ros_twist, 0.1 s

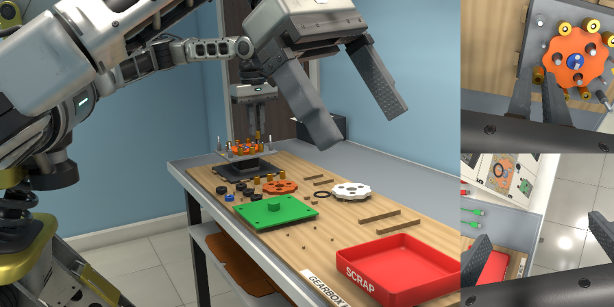R 470 -514 289, 37 -41 -83, -74 -67 0, 110. L 473 257 108, 0 0 -100, -96 -28 0, 13. Base. Camera 328 -906 378, 6 96 -27, 99 -8 -8

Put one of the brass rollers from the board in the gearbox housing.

right_twist: {linear: {x: 0.000, y: 0.000, z: 0.000}, angular: {x: 0.00, y: 0.00, z: 0.00}}
right_gripper: {position: 0.110}
left_twist: {linear: {x: -0.001, y: -0.003, z: -0.023}, angular: {x: 0.00, y: 0.00, z: 0.00}}
left_gripper: {position: 0.000}
cmd_vel: {linear: {x: 0.000, y: 0.000}, angular: {z: 0.00}}
